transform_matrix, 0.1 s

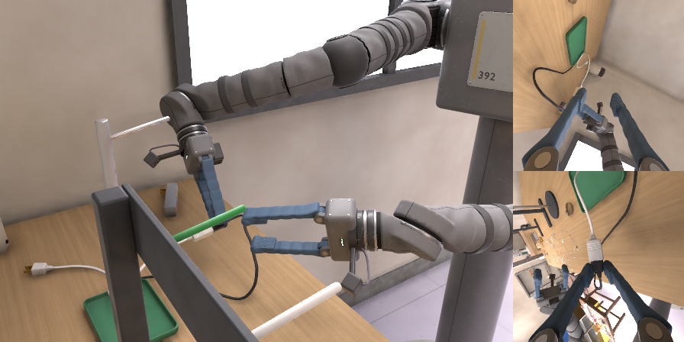R 670 -327 114, 28 66 -70, -34 -61 -71, 20. L 714 -191 165, 46 -88 -14, 30 0 95, 50. Camera 1201 241 575, -68 -60 -42, -66 75 -1
right matrix: 0.896 -0.341 0.283 0.670 -0.440 -0.612 0.657 -0.327 -0.050 -0.713 -0.699 0.114; gripper: 0.020
left matrix: 0.837 0.303 0.455 0.714 0.476 0.004 -0.879 -0.191 -0.269 0.953 -0.141 0.165; gripper: 0.050

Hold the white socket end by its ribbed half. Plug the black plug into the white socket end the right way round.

right matrix: 0.896 -0.358 0.263 0.661 -0.443 -0.749 0.493 -0.350 0.021 -0.558 -0.830 0.100; gripper: 0.001
left matrix: 0.838 0.304 0.454 0.711 0.475 0.005 -0.880 -0.190 -0.269 0.953 -0.140 0.169
